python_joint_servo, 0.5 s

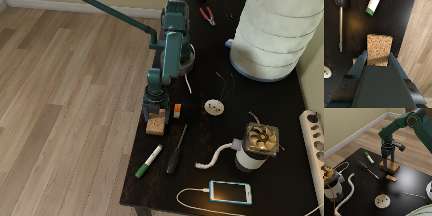R joints 0 39 93 0 48 0, 321 -40 771, 0 0 -100, 0 -100 0, 61. Camera 796 54 1519, -58 -9 -81, -15 99 -1
arm.servo_j([-0.002, 0.687, 1.621, 0.000, 0.834, -0.001])
arm.gripper.move(0.061)

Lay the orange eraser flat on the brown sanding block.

arm.servo_j([-0.002, 0.689, 1.621, 0.000, 0.831, -0.001])
arm.gripper.move(0.080)
